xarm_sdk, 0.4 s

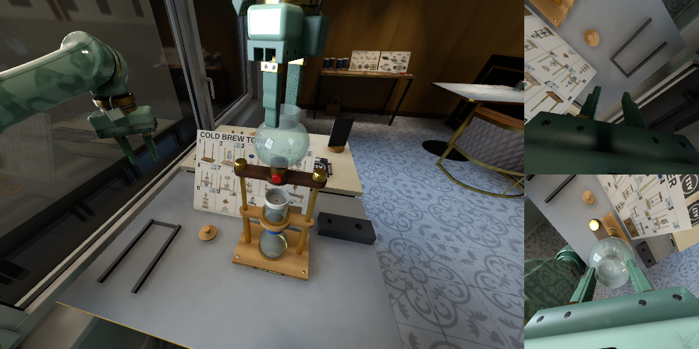R 481 78 436, 1 0 -100, 96 -27 0, 53. L 477 432 283, 0 0 -100, -60 80 0, 38. Base. Head 17 39. Camera 204 26 535, 74 23 -63, 30 -95 0
right.set_servo_cartesian([481.2, 78.2, 436.4, 179.8, -0.3, 74.4])
right.set_gripper_position(412)
left.set_servo_cartesian([477.4, 431.6, 283.0, -180.0, -0.1, -143.0])
left.set_gripper_position(295)
base.move(0.0, 0.0, 0.0)
head.move(17.3, 39.1)

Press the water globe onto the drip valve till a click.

right.set_servo_cartesian([481.6, 78.6, 435.9, 180.1, 0.1, 74.4])
right.set_gripper_position(527)
left.set_servo_cartesian([478.2, 431.4, 283.2, -180.0, -0.1, -143.0])
base.move(-0.1, 0.0, 0.0)
head.move(17.3, 39.2)
